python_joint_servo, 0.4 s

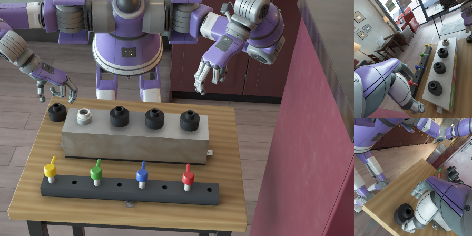R joints 116 90 -74 132 123 -71 -52, 335 -229 891, 0 0 -100, -1 100 0, 71, tips 14 4 124, 24 90 125, 6 90 125, -10 40 66. L joints 122 49 -41 93 95 -100 -6, 528 213 1077, 0 0 -100, -63 78 0, 71, tips 16 -3 125, 23 -90 126, 7 -90 126, -10 -40 66. Torso joints 285. Base. Camera 1550 -22 1789, -77 11 -63, 10 99 5
right.servo_j([2.033, 1.569, -1.289, 2.304, 2.152, -1.242, -0.904])
right.gripper.move(0.071)
right.move_thumb(0.014, 0.004, 0.124)
right.move_index(0.024, 0.090, 0.125)
right.move_middle(0.006, 0.090, 0.125)
right.move_ring(-0.010, 0.040, 0.066)
left.servo_j([2.130, 0.861, -0.715, 1.624, 1.661, -1.739, -0.100])
left.gripper.move(0.071)
left.move_thumb(0.016, -0.003, 0.125)
left.move_index(0.023, -0.090, 0.126)
left.move_middle(0.007, -0.090, 0.126)
left.move_ring(-0.010, -0.040, 0.066)
torso.move(0.285)
base.move(0.000, 0.000, 0.000)

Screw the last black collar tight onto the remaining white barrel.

right.servo_j([1.970, 1.565, -1.329, 2.296, 2.097, -1.180, -0.950])
right.gripper.move(0.058)
right.move_thumb(0.015, 0.013, 0.124)
right.move_index(0.024, 0.081, 0.125)
right.move_middle(0.006, 0.082, 0.125)
right.move_ring(-0.009, 0.041, 0.065)
left.gripper.move(0.072)
